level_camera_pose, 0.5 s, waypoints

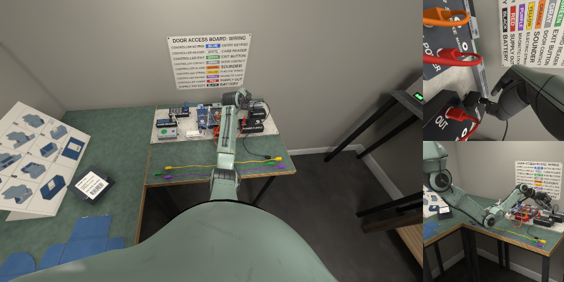R 214 612 709, 72 67 16, -19 -3 98, 12, tips 20 35 148, 20 79 150, 8 52 83, -14 50 75. Base. Head 14 53. Camera 1568, 0 80 60, 100 0 0
R554653427572567516481497598012t500500500i500500500m500500500r500500500 B500500500 E500500

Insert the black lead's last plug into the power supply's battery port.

R555650403577564502498500600012i500499500m500500506r500499504 E499500
